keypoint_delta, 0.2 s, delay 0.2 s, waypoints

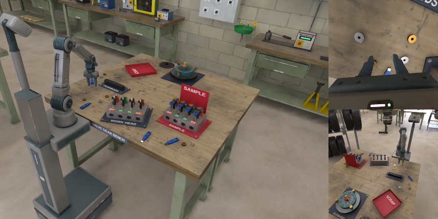R -530 972 1791, 0 100 -1, 99 0 -16, 49. Base. Camera 2050, 3 55 83, 100 -6 0

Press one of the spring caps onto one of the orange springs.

R434541543498499506498500507 B500500500
